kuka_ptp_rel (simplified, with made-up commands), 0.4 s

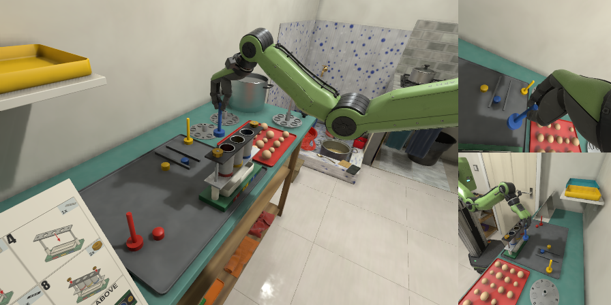R joints 53 20 67 -87 20, 692 -379 250, 0 0 -100, 84 -54 0, 3, tips 16 36 124, 24 56 126, 6 53 125, -10 41 59. Torso joints 766. Base. Camera 481 309 545, 20 -81 -55, -95 -29 7

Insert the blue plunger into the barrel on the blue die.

PTP_REL {A1 -3.22, A2 2.78, A3 16.45, A4 -15.11, A5 5.10}
GRIP(0.0)
SET_thumb({thumb_x -0.9, thumb_y 0.8, thumb_z -0.1})
